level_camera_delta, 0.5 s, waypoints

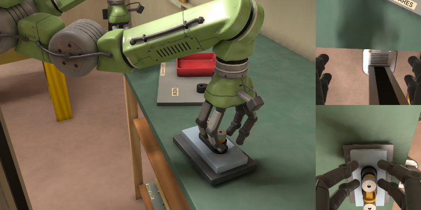R 127 411 567, 0 100 1, -91 1 -42, 30, tips 18 -23 147, 18 23 147, -18 23 146, -18 -24 146. L -142 396 1089, 0 100 0, 30 0 -95, 126, tips 18 74 147, 18 -74 147, -18 -74 147, -18 74 147. Base. Camera 491, -2 50 87, 100 3 0

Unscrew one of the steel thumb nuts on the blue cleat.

R510499490499500501501t500501500i500500500m500499501r500500500 L500500500500500500500 B500500500
